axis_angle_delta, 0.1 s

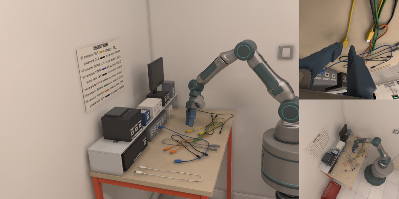R 591 80 871, 3 42 -91, -73 62 26, 19. Base. Camera 8 1621 1594, 46 -83 -31, -88 -46 -8

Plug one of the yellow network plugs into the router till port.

position: -0.1 0.1 -2.1; rotation: 0.00 0.14 -0.99 0.5
base: 0.0 0.0 0.0
